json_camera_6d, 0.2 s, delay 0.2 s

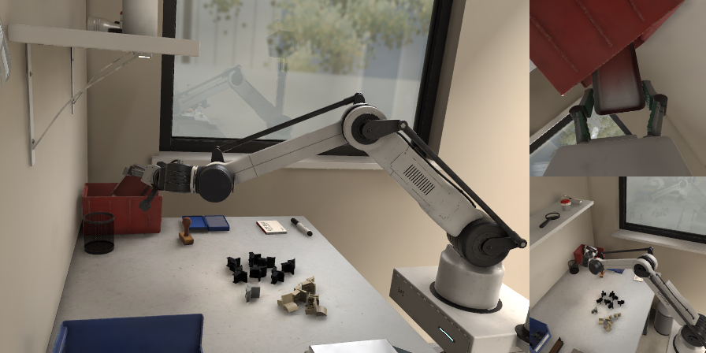R -382 6 1466, -61 0 79, -72 -41 -56, 88. Camera 583, 8 -96 -25
{"arm": {"position": [-0.382, 0.006, 1.466], "rotation": [-0.325, 0.910, -0.257, -0.719, -0.414, -0.558], "gripper": 0.088}}

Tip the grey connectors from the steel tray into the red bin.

{"arm": {"position": [-0.378, -0.045, 1.456], "rotation": [-0.286, 0.907, -0.310, -0.732, -0.415, -0.541], "gripper": 0.079}}
